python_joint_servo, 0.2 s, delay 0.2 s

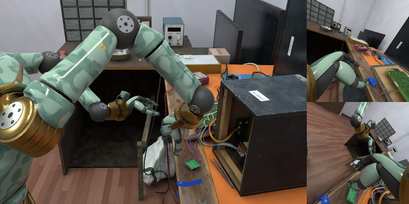R joints 128 -3 -34 99 -104 68 38, 401 -214 70, 1 -1 -100, 38 93 0, 40, tips 13 13 104, 18 66 105, 3 66 105. L joints 81 6 60 84 1 73 16, 534 -29 54, 69 -63 -35, -68 -74 -1, 28, tips 13 -11 104, 12 -67 105, 5 -37 62. Torso joints 588. Camera -71 -603 517, 64 62 -47, 70 -72 0
right.servo_j([2.231, -0.044, -0.588, 1.721, -1.811, 1.187, 0.663])
right.gripper.move(0.040)
right.move_thumb(0.013, 0.013, 0.104)
right.move_index(0.018, 0.066, 0.105)
right.move_middle(0.003, 0.066, 0.105)
left.servo_j([1.417, 0.097, 1.039, 1.472, 0.024, 1.275, 0.282])
left.gripper.move(0.028)
left.move_thumb(0.013, -0.011, 0.104)
left.move_index(0.012, -0.067, 0.105)
left.move_middle(0.005, -0.037, 0.062)
torso.move(0.588)

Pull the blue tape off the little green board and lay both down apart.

right.servo_j([2.287, -0.084, -0.583, 1.796, -1.810, 1.190, 0.659])
right.gripper.move(0.041)
left.servo_j([1.441, 0.133, 1.037, 1.556, 0.025, 1.312, 0.281])
